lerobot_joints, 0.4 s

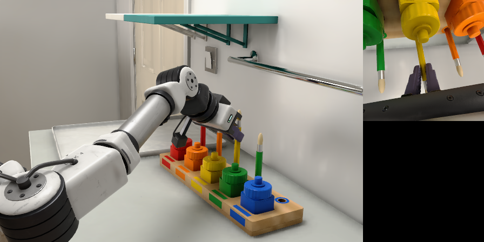R joints 66 84 -72 111 -109 60 -156, 851 -43 128, 74 29 -61, -37 93 0, 12. Torso joints 591. Base. Camera 414 -840 402, 35 90 -26, 93 -36 1
{"j1.pos": 66.5, "j2.pos": 84.3, "j3.pos": -71.9, "j4.pos": 110.6, "j5.pos": -109.0, "j6.pos": 59.8, "j7.pos": -155.8, "grip.pos": 11, "t1.pos": 591.2, "forward.pos": 0.0, "left.pos": 0.0, "turn_left.pos": 0.0}

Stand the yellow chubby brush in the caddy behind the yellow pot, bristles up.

{"j1.pos": 66.8, "j2.pos": 83.3, "j3.pos": -73.1, "j4.pos": 110.9, "j5.pos": -110.6, "j6.pos": 58.8, "j7.pos": -155.8, "grip.pos": 6, "t1.pos": 591.2, "forward.pos": 0.0, "left.pos": 0.0, "turn_left.pos": 0.0}
